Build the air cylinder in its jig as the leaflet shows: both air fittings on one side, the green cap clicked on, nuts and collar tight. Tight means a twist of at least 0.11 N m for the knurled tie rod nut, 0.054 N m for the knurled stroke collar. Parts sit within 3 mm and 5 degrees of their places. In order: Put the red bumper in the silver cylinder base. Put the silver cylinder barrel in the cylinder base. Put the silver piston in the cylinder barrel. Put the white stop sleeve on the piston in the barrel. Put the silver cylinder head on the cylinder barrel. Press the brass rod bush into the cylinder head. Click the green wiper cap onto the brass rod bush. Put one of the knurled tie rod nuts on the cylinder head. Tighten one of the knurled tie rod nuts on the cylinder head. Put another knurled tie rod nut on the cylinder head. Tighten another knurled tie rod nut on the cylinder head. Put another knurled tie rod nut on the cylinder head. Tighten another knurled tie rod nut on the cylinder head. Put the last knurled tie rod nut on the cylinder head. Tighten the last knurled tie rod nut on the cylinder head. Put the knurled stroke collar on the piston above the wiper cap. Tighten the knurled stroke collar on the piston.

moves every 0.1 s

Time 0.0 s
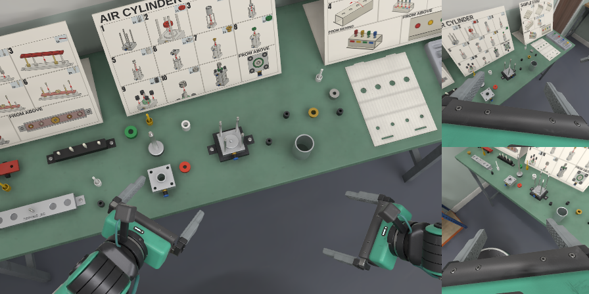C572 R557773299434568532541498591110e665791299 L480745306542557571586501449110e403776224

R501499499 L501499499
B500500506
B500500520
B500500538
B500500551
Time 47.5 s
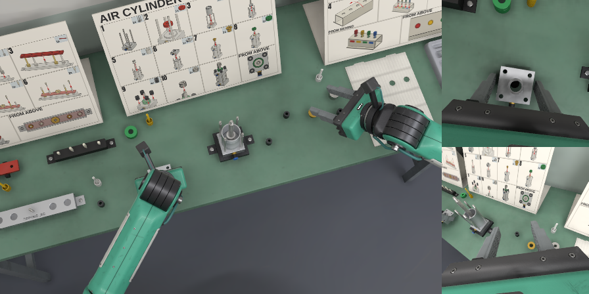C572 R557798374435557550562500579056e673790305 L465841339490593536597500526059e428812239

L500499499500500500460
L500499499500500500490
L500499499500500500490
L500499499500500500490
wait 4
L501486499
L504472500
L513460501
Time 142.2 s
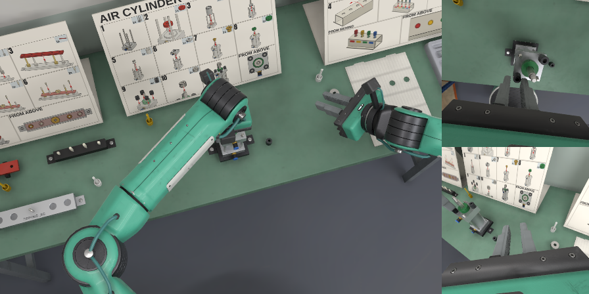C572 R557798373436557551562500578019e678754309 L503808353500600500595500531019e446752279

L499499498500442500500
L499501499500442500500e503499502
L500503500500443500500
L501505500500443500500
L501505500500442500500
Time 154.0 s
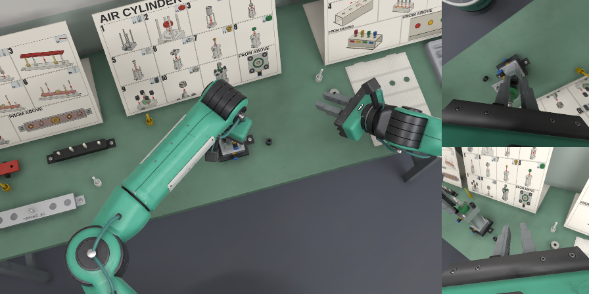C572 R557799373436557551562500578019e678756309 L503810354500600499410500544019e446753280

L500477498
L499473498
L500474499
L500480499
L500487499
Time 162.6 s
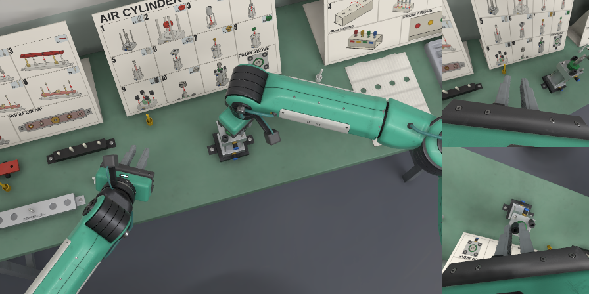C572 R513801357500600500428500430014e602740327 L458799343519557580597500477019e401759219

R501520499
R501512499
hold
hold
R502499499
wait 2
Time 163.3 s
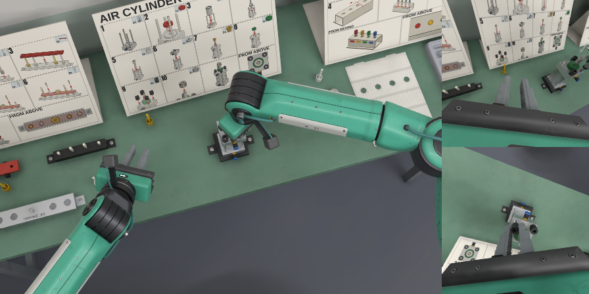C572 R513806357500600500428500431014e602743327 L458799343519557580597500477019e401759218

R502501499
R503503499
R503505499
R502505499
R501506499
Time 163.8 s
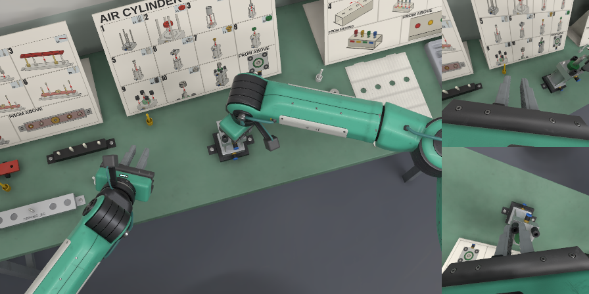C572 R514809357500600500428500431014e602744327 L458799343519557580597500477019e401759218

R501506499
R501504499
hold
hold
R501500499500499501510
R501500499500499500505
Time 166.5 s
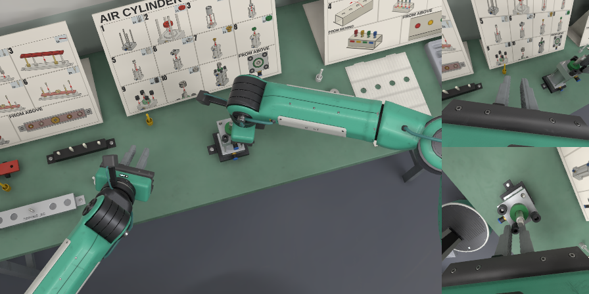C572 R513811358499600500524500597014e601739326 L458799343519557580597500477019e401759218

R502498498499560500500
R502498498499560500500
R502498498499560500500
R502498498499560500500
R502498498499560500500e494490496
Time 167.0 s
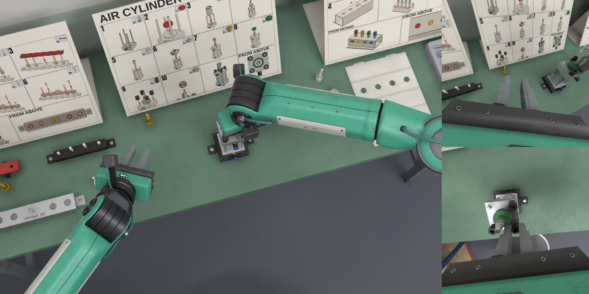C572 R513811357499600501598501521014e600734325 L458799343519557580597500477019e401759218

R502498498499561500500
R501498498499560500500
R502498498499560500500
R502498498499560500500
R502498498499560499500
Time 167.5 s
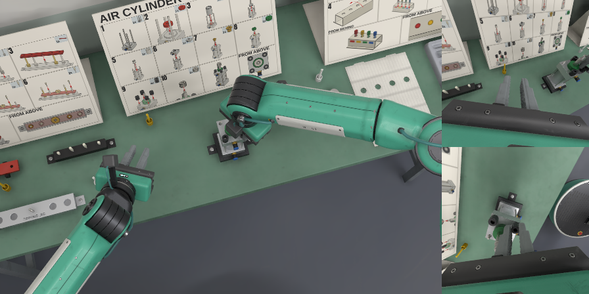C572 R513810357499600501562501421014e598728323 L458799343519557580597500477019e401759218

R502498498499560499500
R502498499499552500500
R502498499499537500500
R502498498499521500500e491497498
hold
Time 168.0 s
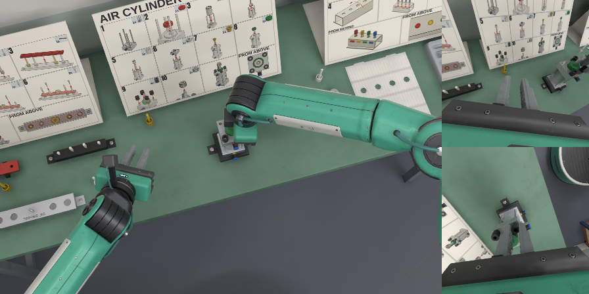C572 R513810357499600500497500400014e595724321 L458799343519557580597500477019e401759218

R502498498500502499500
hold
hold
R501498499500499500510
R502498499500499500505
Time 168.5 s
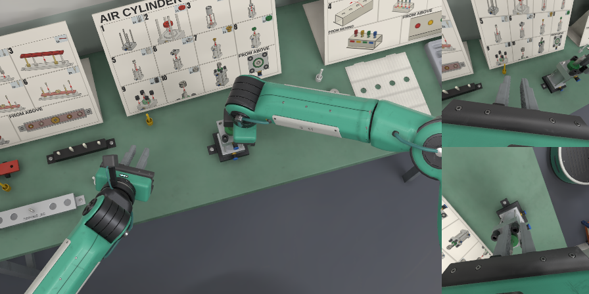C572 R513810357500600501497501400024e595723321 L458799343519557580597500477019e401759218

hold
hold
R501498499500494500500
R502494498500481500500
R503492498500466500500
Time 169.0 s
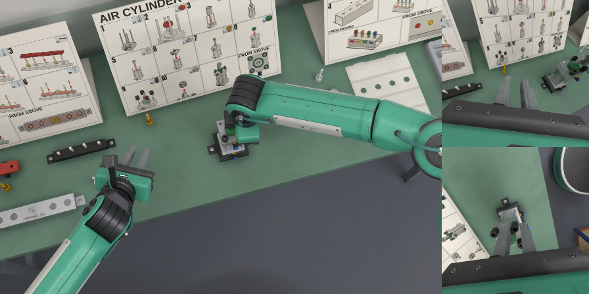C572 R514809357500600500516500401019e595723321 L458799343519557580597500477019e401759219

R503494499500453500500
R502497499500446500500
R501499499501443500500
R501499499501443500500
R501499499500442500500
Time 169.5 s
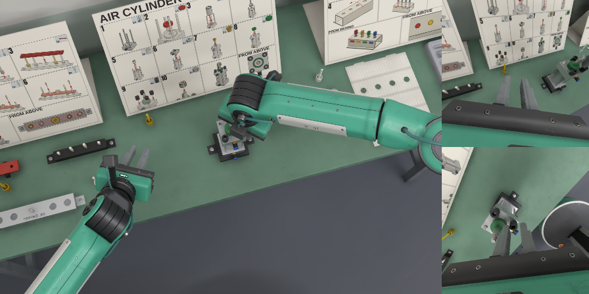C572 R514808357500600500592500462019e599728324 L458799343519557580597500477019e401759219

R502498499500442500500
R502499499500443500500e500511503
R501499499501442501500
R501499499501442501500
R502500499501443500500
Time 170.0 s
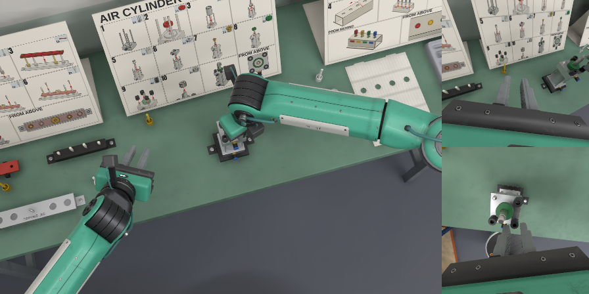C572 R514808357500600500578500563019e601734325 L458799343519557580597500477019e401759218

R501499500501443500500
R501499499500443500500e499507501
R501499499500442500500
R501499499501442500500
R501499500501443500500
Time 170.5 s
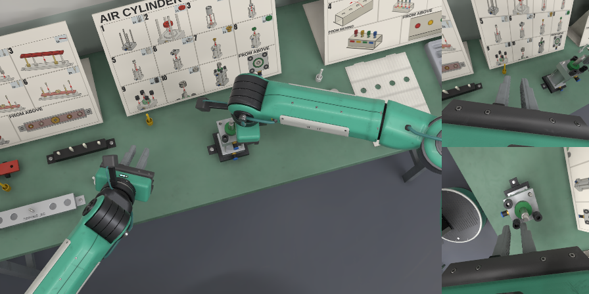C572 R514808357500600500483500599019e602737326 L458799343519557580597500477019e401759218

R502499500500442500500
R502499499500442500500
R501499499501442500500
R501499499501442500500e498504500
R501501499500443500500
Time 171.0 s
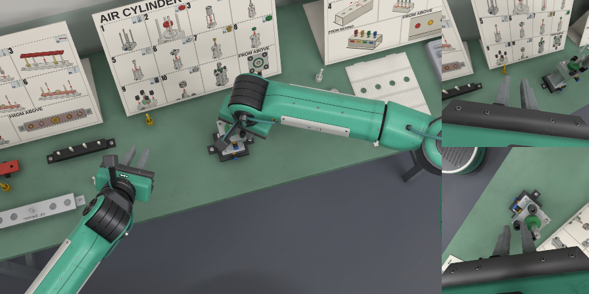C572 R514808357500600500405500532019e603741327 L458799343519557580597500477019e401759219

R500504500500442500500
R500506500501443500500
R500504500501442500500
R500502500501450500500
R500500499500465500500
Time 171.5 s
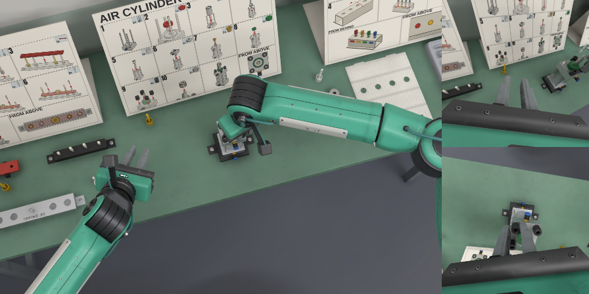C572 R513810357500600500421500439019e602745328 L458799343519557580597500477019e401759218

R501499499500480500481
R502499500500492500500
hold
R501499499
R501499499500513500500
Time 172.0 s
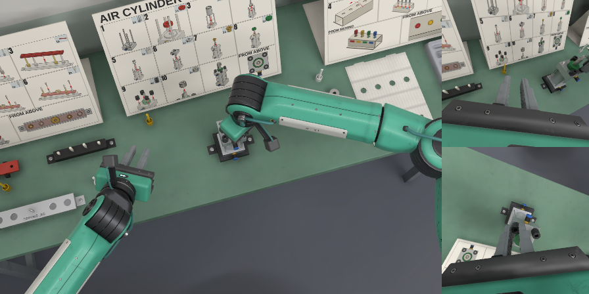C572 R514810357500600500427500432014e602746328 L458799343519557580597500477019e401759218

R501499499500537500500e496495499
R501499499500554500500
R501499499500560500500
R501499499499560500500
R502499499499561500500
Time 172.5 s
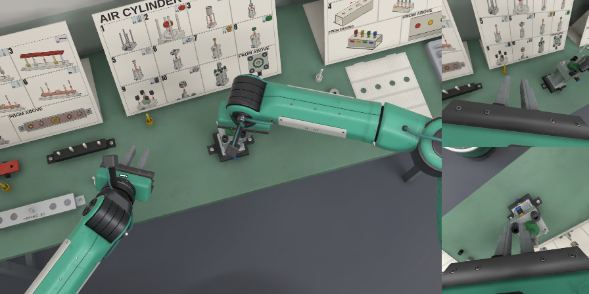C572 R513810357500600500403500525014e602743327 L458799343519557580597500477019e401759218

R502499499500560500500
R502499499500560500500e495495499
R502499499499560500500
R502499499499560500500
R502499499500560500500
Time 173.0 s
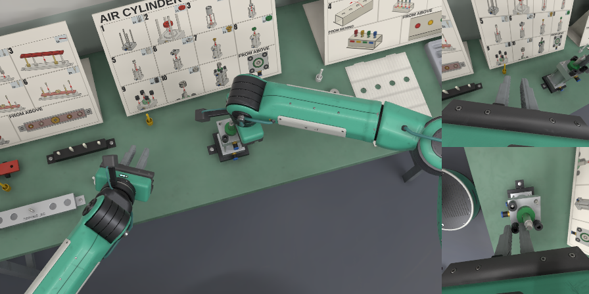C572 R513810357500600500480500598014e601741327 L458799343519557580597500477019e401759218

R502499499500560500500e495493498
R502499499499560500500
R502499498499560500500
R502499498499560500500
R502499498499560500500
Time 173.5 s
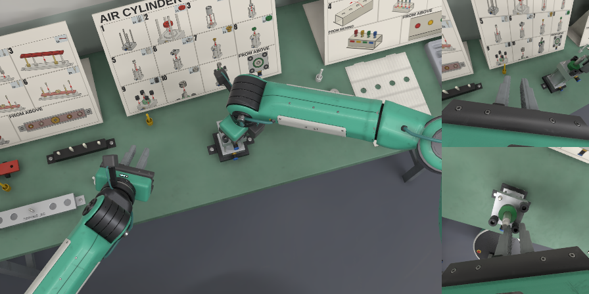C572 R513810358500600500579500561014e600736326 L458799343519557580597500477019e401759219

R501499498499560500500e493492497
R501499498499560500500
R501499498499560500500
R502499498499560500500
R501499498499561500500
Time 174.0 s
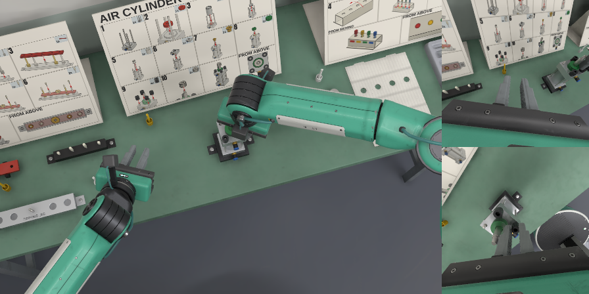C572 R514810357499600500590501456014e599731324 L458799343519557580597500477019e401759219

R501499498499560500500
R501499498499560500500
R501499498499560500500e490489495
R501499498499552500500
R501499498500536500500
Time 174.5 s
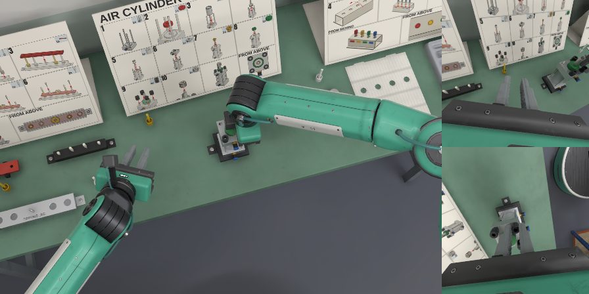C572 R514810357499600500509500400014e596725322 L458799343519557580597500477019e401759218

R501499498500520500500
R501499499499508500500
hold
hold
R501499498500500500510
R501499498500500500505
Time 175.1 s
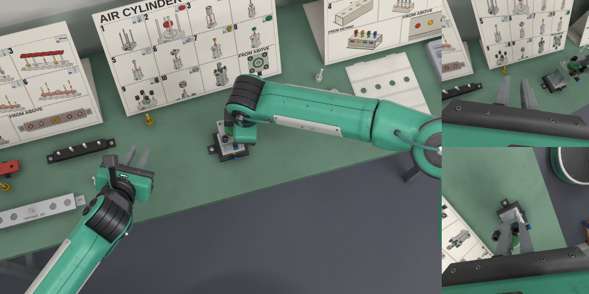C572 R514810357500600500497500400014e595724322 L458799343519557580597500477019e401759218

hold
hold
hold
hold
R502498500500498500500
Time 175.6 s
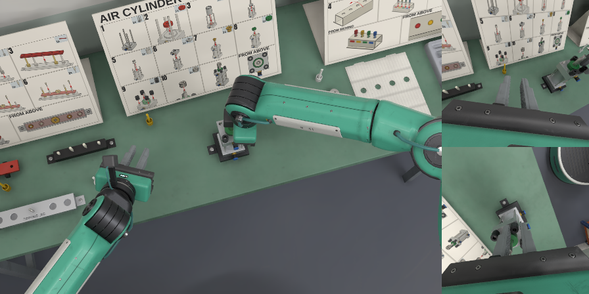C572 R513810357500600500497500400019e595724322 L458799343519557580597500477019e401759218

R502495499500487500500
R503492498500474500500
R503493498500459500500
R502495499501448500500
R502498499501444500500
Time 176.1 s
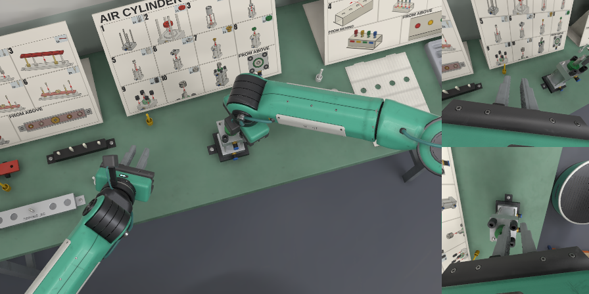C572 R514808357500600500560500420019e598726323 L458799343519557580597500477019e401759219

R502499499500443500500
R501499499500442500500
R501499500501442500500
R502499499501443500500
R502499499500442500500e501509502
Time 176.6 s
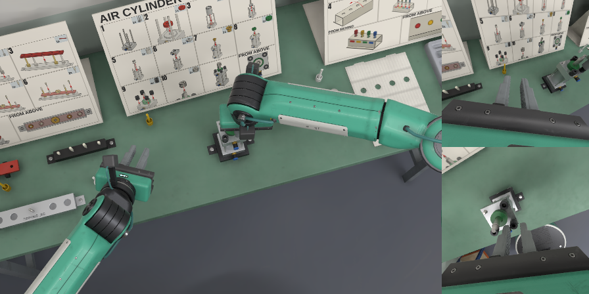C572 R514808357500600500599500514019e600732325 L458799343519557580597500477019e401759219

R501499499500442500500
R500499499500442500500
R501499500501443500500
R502499499500443501500
R502499499500442500500
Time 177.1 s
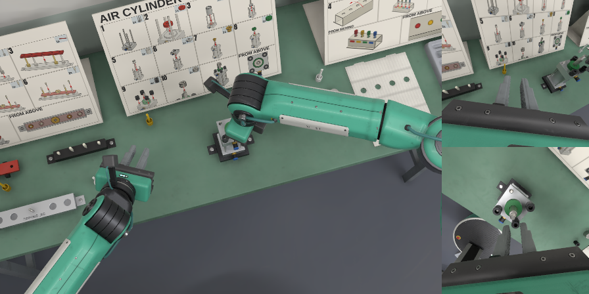C572 R514808357500600500535500594019e602737326 L458799343519557580597500477019e401759219

R501499499501442500500e498507501
R501500499501443500500
R501499499500442500500
R502499500500442500500
R502499500500443500500
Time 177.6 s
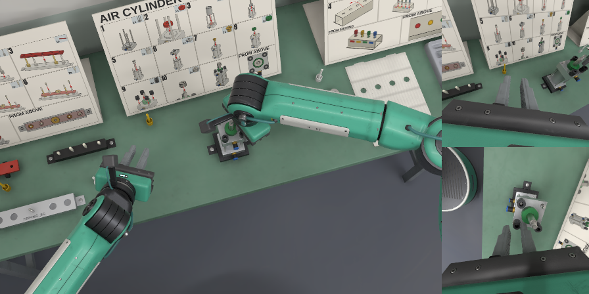C572 R514808357500600500434500576019e602740327 L458799343519557580597500477019e401759218

R501499499500443500500e498504500
R501500499500443500500
R500502500501442500500
R500505500501442500500
R500505500500443500500
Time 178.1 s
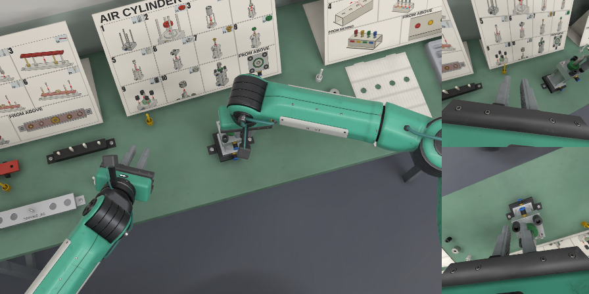C572 R514809357500600500402500480019e602743327 L458799343519557580597500477019e401759218

R500504500500445500500
R500501499500457500500
R501499499501472500481
R501499499501487500500
R502499500500496500500
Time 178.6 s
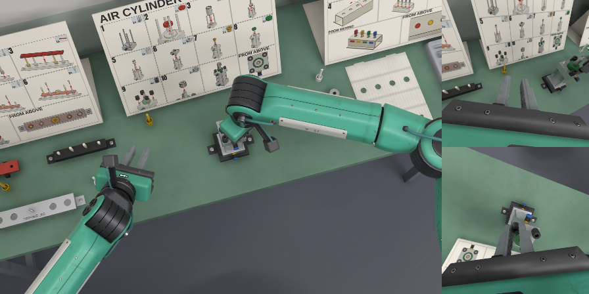C572 R513810357500600500428500430014e602746328 L458799343519557580597500477019e401759219

R501499499
R501499499500504500500
R501499499500525500500
R501499499500547500500e496496499
R501499499500558500500
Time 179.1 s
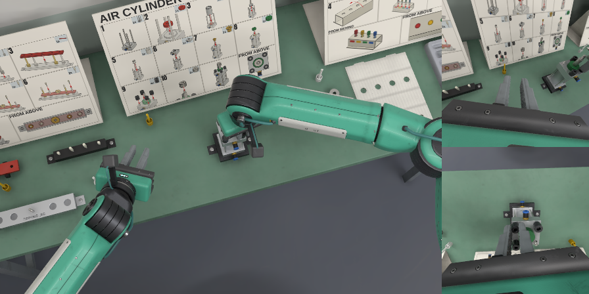C572 R513810357500600500405500469014e602745327 L458799343519557580597500477019e401759218

R501499499500560501500
R501499499499560501500
R502499499499560501500
R502499499500561500500e497493498
R502499499500560500500
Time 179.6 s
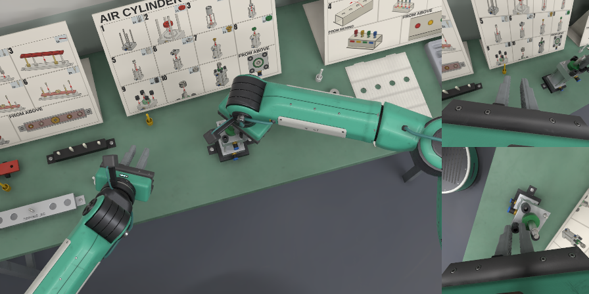C572 R513810357500600500431500572014e601742327 L458799343519557580597500477019e401759218

R502499499500560500500
R502499499499560500500
R502499499499560500500
R502499499500560500500
R502499498500560500500
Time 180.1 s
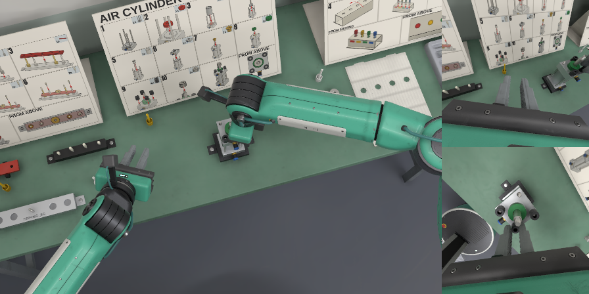C572 R513810357500600500534500594014e601739327 L458799343519557580597500477019e401759218

R502499498499561500500e494492498
R502499498499561500500
R501499498499560500500
R501499498500560500500
R502499499499560500500
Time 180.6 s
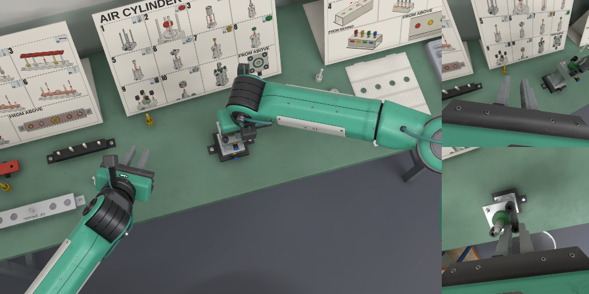C572 R513810357500600500600500510014e600735325 L458799343519557580597500477019e401759219

R502499499499560500500
R501499499499560500500
R501499498500560500500e492490496
R501499498500561500500
R501499498499560500500
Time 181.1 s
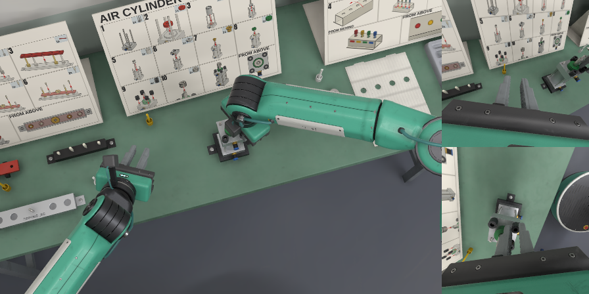C572 R514810357500600501553501415014e598729324 L458799343519557580597500477019e401759219

R501499498499558500500
R501499498499544500500
R501499498499528500500
R501499498500514500500
hold
